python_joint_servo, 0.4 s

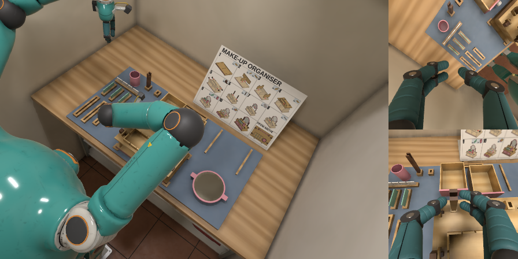R joints 149 47 -115 131 -118 70 33, 491 -58 176, 73 -3 -69, -1 -100 3, 21, tips 0 -20 145, 12 19 146, -12 19 147. L joints 133 55 -83 61 -70 108 -104, 581 201 325, 0 1 -100, -78 -63 0, 16, tips 0 17 145, 12 -16 146, -12 -16 146. Torso joints 421. Base. Camera 21 -417 1020, 52 17 -84, 55 -81 17
right.servo_j([2.598, 0.824, -2.005, 2.293, -2.066, 1.217, 0.568])
right.gripper.move(0.021)
right.move_thumb(0.000, -0.020, 0.145)
right.move_index(0.012, 0.019, 0.146)
right.move_middle(-0.012, 0.019, 0.147)
left.servo_j([2.320, 0.965, -1.441, 1.060, -1.227, 1.887, -1.817])
left.gripper.move(0.016)
left.move_thumb(0.000, 0.017, 0.145)
left.move_index(0.012, -0.016, 0.146)
left.move_middle(-0.012, -0.016, 0.146)
torso.move(0.421)
base.move(0.000, 0.000, 0.000)

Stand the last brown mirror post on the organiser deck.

right.servo_j([2.652, 0.963, -1.868, 2.087, -1.592, 1.195, 0.081])
right.gripper.move(0.022)
left.servo_j([2.321, 0.964, -1.441, 1.056, -1.228, 1.888, -1.820])
left.move_thumb(0.000, 0.016, 0.145)
left.move_index(0.012, -0.015, 0.146)
